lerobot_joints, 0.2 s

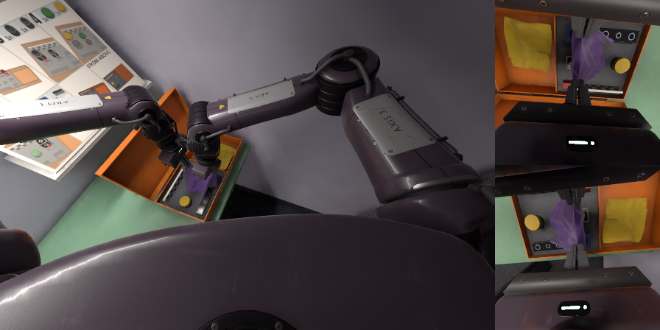R joints 91 0 -108 92 -61 -5 117, 405 117 149, 8 18 -98, 90 -44 0, 2. L joints 97 46 -117 106 -66 2 32, 446 199 149, -3 -6 -100, -90 44 0, 2. Torso joints 800. Base. Head -6 62. Camera 121 -5 712, 47 -5 -88, -10 -99 0
{"right_j1.pos": 90.6, "right_j2.pos": 0.0, "right_j3.pos": -108.2, "right_j4.pos": 91.7, "right_j5.pos": -61.4, "right_j6.pos": -5.3, "right_j7.pos": 117.2, "right_grip.pos": 2, "left_j1.pos": 97.5, "left_j2.pos": 46.0, "left_j3.pos": -116.8, "left_j4.pos": 105.6, "left_j5.pos": -65.8, "left_j6.pos": 2.3, "left_j7.pos": 32.4, "left_grip.pos": 2, "t1.pos": 800.4, "forward.pos": 0.0, "left.pos": 0.0, "turn_left.pos": 0.0, "pan.pos": -5.8, "tilt.pos": 61.8}

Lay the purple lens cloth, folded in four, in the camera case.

{"right_j1.pos": 90.9, "right_j2.pos": 1.0, "right_j3.pos": -109.8, "right_j4.pos": 89.9, "right_j5.pos": -59.7, "right_j6.pos": -4.0, "right_j7.pos": 114.6, "right_grip.pos": 1, "left_j1.pos": 96.1, "left_j2.pos": 42.5, "left_j3.pos": -116.4, "left_j4.pos": 101.0, "left_j5.pos": -65.2, "left_j6.pos": 3.3, "left_j7.pos": 31.6, "left_grip.pos": 3, "t1.pos": 800.8, "forward.pos": 0.0, "left.pos": 0.0, "turn_left.pos": 0.0, "pan.pos": -5.8, "tilt.pos": 61.8}
